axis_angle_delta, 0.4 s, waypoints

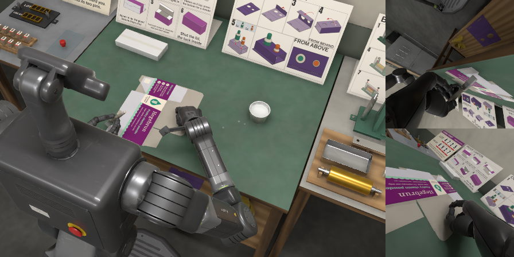R 465 -45 795, 14 16 -98, 82 54 20, 0, tips 32 78 95, 29 110 121, 5 40 64, -10 38 59, -22 37 54. L 329 144 888, 94 -34 1, 26 72 64, 8, tips 15 -34 124, 21 -58 125, 4 -56 125, -13 -51 121, -28 -54 110. Base. Camera -319 -427 1976, 54 24 -81, 42 -91 1

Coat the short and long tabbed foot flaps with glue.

right position: -0.1 0.0 -0.2; rotation: -0.64 0.75 0.14 0.7; thumb: 0.0 0.0 0.1; index: 0.0 -0.5 0.2; middle: 0.0 0.0 0.0; ring: 0.0 0.0 0.0; little: 0.0 0.0 0.0
left position: 0.6 -0.7 -1.2; gripper: 0.0; thumb: 0.1 -1.2 -0.4; index: 0.0 0.7 -0.2; middle: 0.0 0.6 -0.3; ring: 0.0 0.0 0.0
base: 0.0 0.0 0.0
